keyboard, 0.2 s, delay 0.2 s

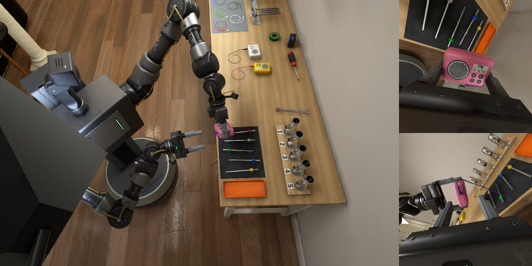R -49 891 403, 97 2 23, 12 81 -58, 60. L 43 887 444, 13 81 -57, 23 -58 -78, 89. Camera 1063, -5 90 44, 100 6 0

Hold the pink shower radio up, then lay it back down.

R> a3 s2 L> d2 r26 w28 q10 j2 x10
